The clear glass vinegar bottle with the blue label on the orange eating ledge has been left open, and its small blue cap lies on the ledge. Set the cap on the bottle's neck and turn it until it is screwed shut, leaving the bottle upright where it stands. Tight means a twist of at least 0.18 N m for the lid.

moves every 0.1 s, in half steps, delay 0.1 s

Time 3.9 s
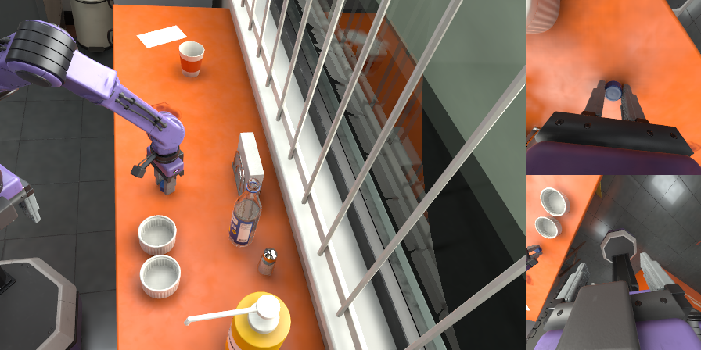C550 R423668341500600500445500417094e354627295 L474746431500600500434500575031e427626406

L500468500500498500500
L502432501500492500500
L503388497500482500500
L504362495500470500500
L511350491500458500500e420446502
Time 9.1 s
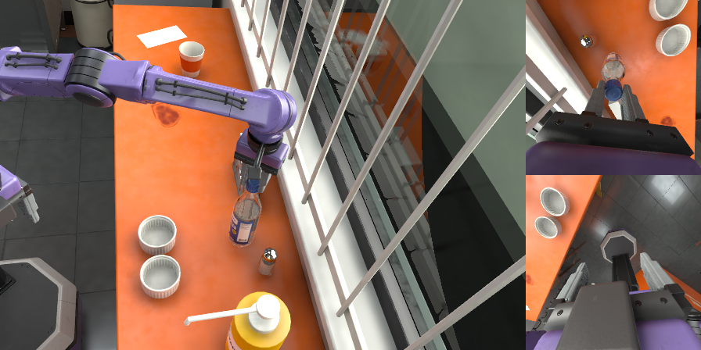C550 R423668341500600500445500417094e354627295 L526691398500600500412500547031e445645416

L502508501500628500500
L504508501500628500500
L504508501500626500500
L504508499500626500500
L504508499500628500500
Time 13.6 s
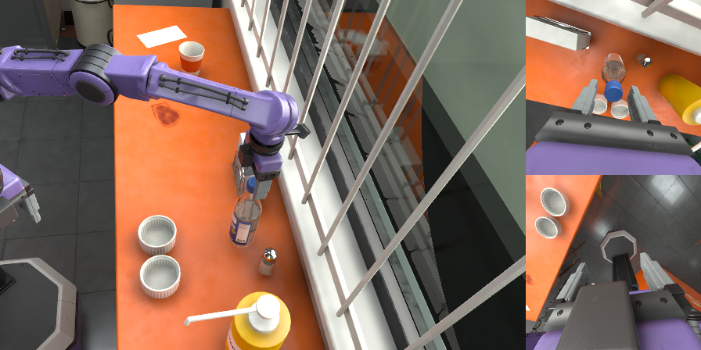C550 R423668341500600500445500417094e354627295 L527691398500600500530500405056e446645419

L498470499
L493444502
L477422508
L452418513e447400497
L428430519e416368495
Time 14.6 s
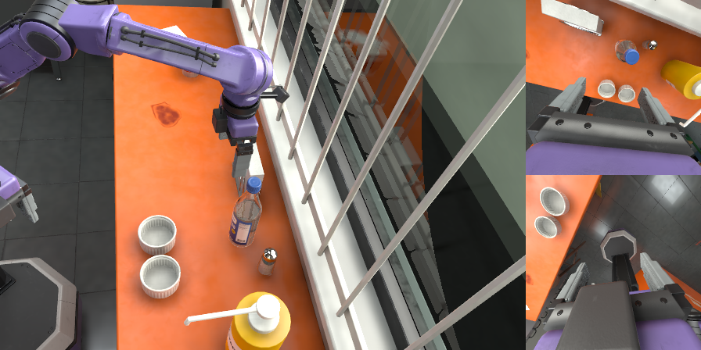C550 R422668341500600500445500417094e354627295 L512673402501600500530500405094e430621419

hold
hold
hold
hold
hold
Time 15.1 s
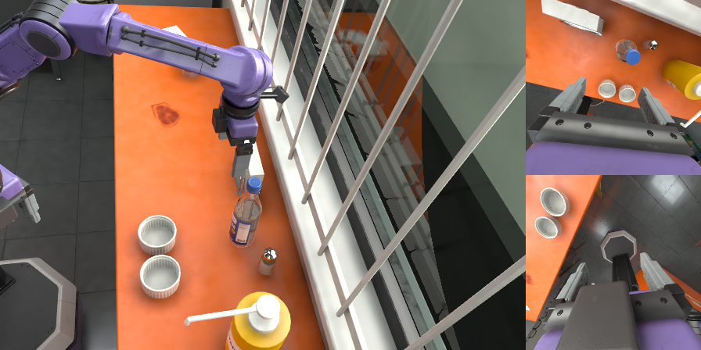C550 R423668341500600500445500417094e354627295 L512673402500600500530500405094e430621419

L502500501
hold
hold
hold
hold
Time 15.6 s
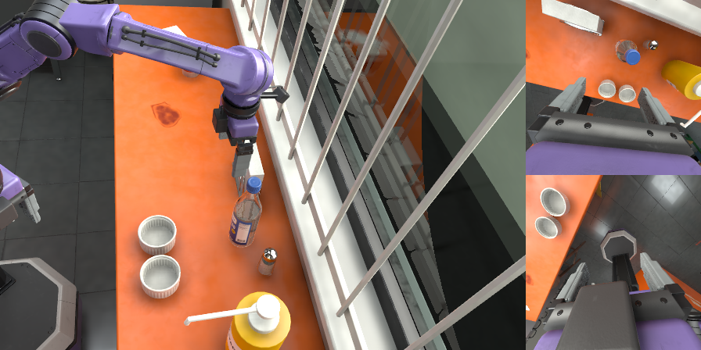C550 R423668341500600500445500417094e354627295 L512673402500600500530500405094e430621419

hold
hold
hold
hold
hold
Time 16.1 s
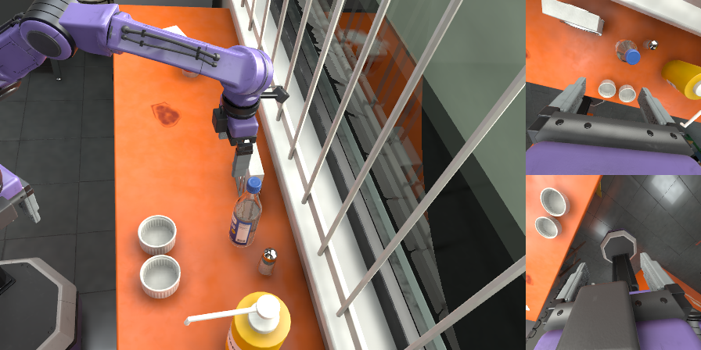C550 R423668341500600500445500417094e354627295 L512673402500600500530500405094e430621419

done
